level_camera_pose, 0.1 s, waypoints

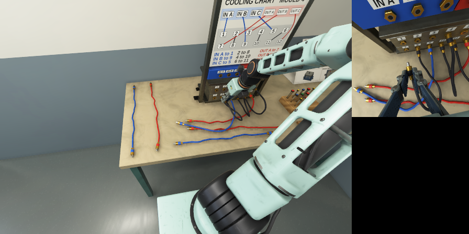R 275 556 588, -11 91 40, 97 0 26, 15. Base. Head -9 50. Camera 690, 0 77 64, 100 0 0
R569639397489591540597500526015 B500500500 E500500

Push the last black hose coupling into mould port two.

R576640407492591541598500520000 E503499
